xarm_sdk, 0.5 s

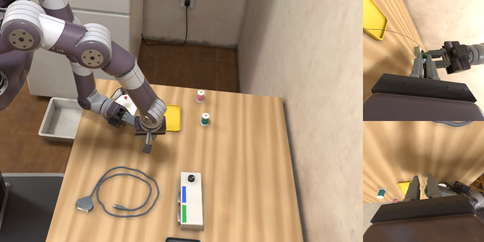R 506 -100 854, -2 37 -93, -100 -5 0, 22. L 490 -67 863, 84 -54 -3, -25 -43 87, 11. Camera 444 -1067 1974, 12 67 -73, 99 -7 9
right.set_servo_cartesian([506.0, -100.4, 854.5, -179.8, 21.9, -86.8])
right.set_gripper_position(201)
left.set_servo_cartesian([490.1, -66.9, 862.5, 92.0, -29.6, 56.1])
left.set_gripper_position(96)

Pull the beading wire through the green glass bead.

right.set_servo_cartesian([506.4, -97.0, 844.8, -179.7, 21.9, -86.8])
left.set_servo_cartesian([490.1, -67.1, 862.5, 91.9, -29.6, 56.1])
left.set_gripper_position(0)
